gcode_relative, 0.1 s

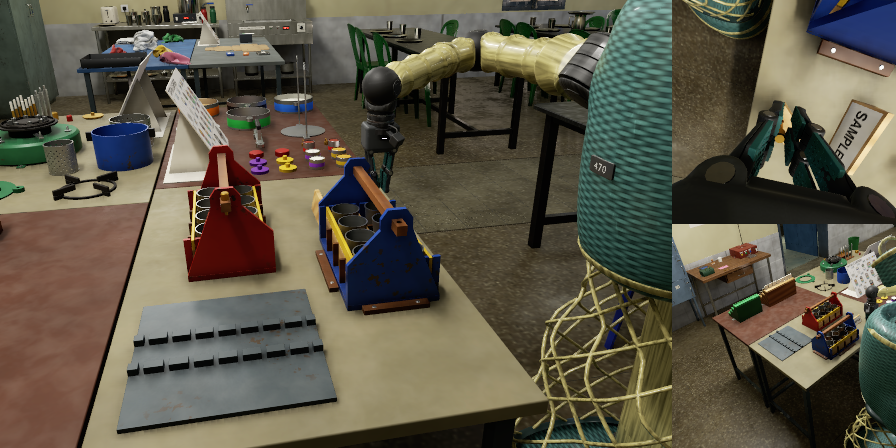R 465 -437 881, 0 -1 -100, 100 0 0, 13. Base. Camera 808 785 1337, -17 -90 -41, -98 20 -1

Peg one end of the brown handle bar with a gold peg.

G91 G1 X1.5 Y10.2 Z21.6 A0.0 B0.0 C0.0 S0.4
